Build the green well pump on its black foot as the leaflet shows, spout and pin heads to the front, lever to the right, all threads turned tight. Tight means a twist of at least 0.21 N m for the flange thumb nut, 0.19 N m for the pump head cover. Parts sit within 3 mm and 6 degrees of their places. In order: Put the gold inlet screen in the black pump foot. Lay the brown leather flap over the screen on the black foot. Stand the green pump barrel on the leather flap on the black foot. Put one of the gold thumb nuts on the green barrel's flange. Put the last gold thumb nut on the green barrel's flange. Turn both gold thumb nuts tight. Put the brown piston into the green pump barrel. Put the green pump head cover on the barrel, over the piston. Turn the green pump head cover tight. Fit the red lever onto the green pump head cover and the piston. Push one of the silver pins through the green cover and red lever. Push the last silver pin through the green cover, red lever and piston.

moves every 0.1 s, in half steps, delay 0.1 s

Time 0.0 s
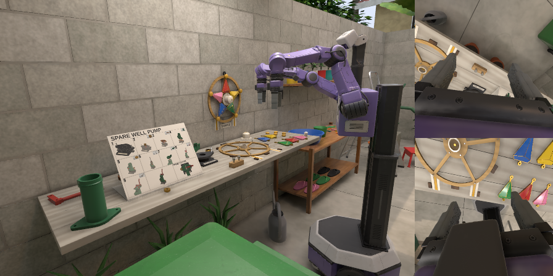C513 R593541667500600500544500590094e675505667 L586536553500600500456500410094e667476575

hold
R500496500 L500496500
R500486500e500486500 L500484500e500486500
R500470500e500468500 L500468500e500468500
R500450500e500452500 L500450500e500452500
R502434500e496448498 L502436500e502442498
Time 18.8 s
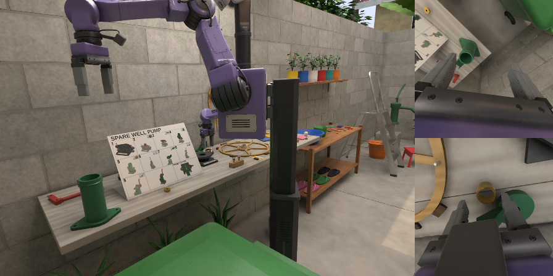C513 R496609642500600500427500432062e575541618 L421505423500600500475500403094e495444461

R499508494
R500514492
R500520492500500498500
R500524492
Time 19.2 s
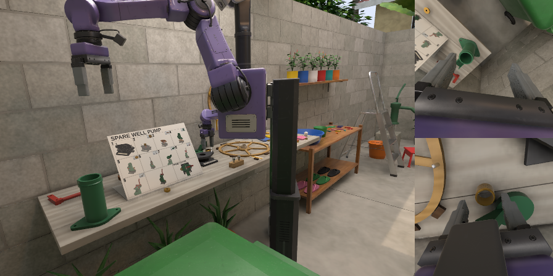C513 R495611641500600500427500432062e575541618 L421504423500600500475500403094e495444461

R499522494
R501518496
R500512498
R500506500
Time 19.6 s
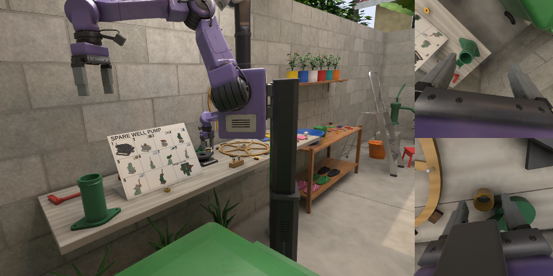C513 R495614640501600500427501432062e574541618 L421504423500600500475500403094e495444461

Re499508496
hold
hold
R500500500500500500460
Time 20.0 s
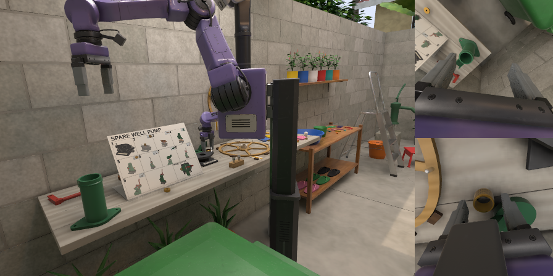C513 R495614640501600500427501432062e574542618 L421504423500600500475500403094e495444461

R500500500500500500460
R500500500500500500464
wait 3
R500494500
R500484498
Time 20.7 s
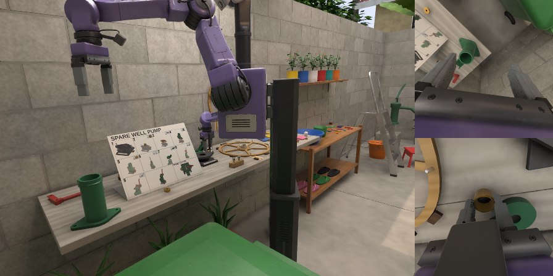C513 R495614640501600500427501432037e574542618 L421504423500600500475500403094e495444461

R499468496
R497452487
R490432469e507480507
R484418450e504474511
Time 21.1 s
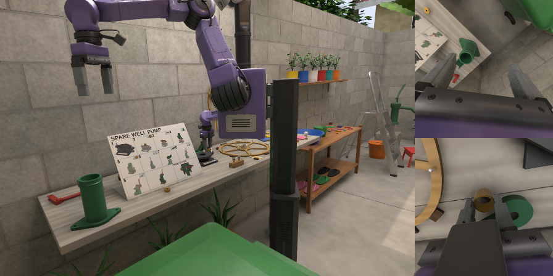C513 R495609640500600501427501432037e575539619 L421504423500600500475500403094e495444461

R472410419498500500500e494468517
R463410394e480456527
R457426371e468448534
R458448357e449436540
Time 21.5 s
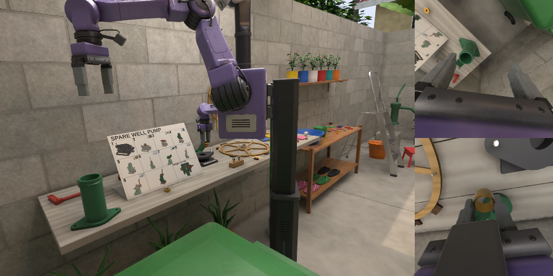C513 R491595627500600500427500432037e573533622 L421504423500600500475500403094e495444461

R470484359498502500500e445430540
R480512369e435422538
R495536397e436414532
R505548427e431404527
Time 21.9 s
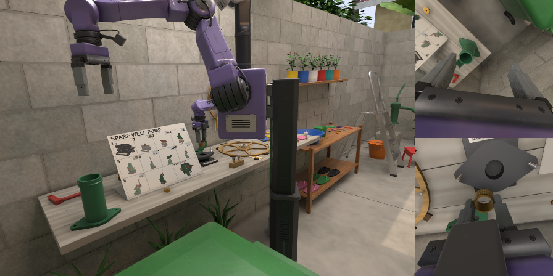C513 R485592606501600500426501432037e563521628 L420505423500600500475500403094e495444461

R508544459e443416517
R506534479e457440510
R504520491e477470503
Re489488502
